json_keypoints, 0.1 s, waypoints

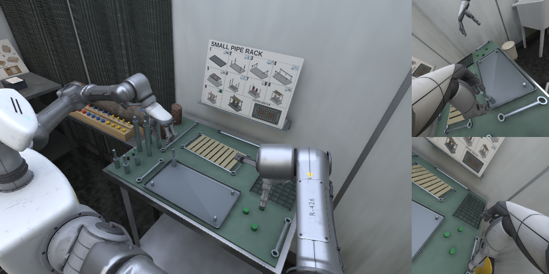R 519 -431 205, 0 0 -100, 100 0 0, 104, tips 9 -10 133, 25 112 135, 7 113 135, -11 113 131. L 528 41 159, -1 -1 -100, -22 98 0, 33, tips 15 -26 134, 26 -75 135, 6 -76 135, -11 -43 71. Base. Camera 20 -543 745, 65 47 -60, 61 -79 4
{"right": {"points": [519.6, -431.4, 325.4, 457.4, -431.1, 205.6, 581.1, -431.0, 205.3], "thumb": [8.8, -9.9, 133.1], "index": [24.9, 112.2, 134.9], "middle": [6.5, 112.7, 135.4], "ring": [-11.4, 113.1, 131.4]}, "left": {"points": [529.0, 42.3, 278.9, 521.8, 67.1, 158.8, 533.3, 15.8, 159.0], "thumb": [14.6, -26.4, 133.7], "index": [25.9, -74.7, 135.4], "middle": [6.4, -75.7, 134.9], "ring": [-10.8, -43.5, 71.2]}, "base": [0.0, 0.0, 0.000]}

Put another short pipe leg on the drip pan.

{"right": {"points": [519.4, -431.3, 325.5, 457.3, -431.2, 205.6, 581.0, -431.1, 205.4]}, "left": {"points": [496.1, 92.3, 293.3, 495.5, 118.7, 173.3, 495.5, 66.3, 173.3], "thumb": [14.8, -26.7, 133.9], "index": [25.9, -74.4, 135.2], "ring": [-10.8, -43.3, 70.9]}}
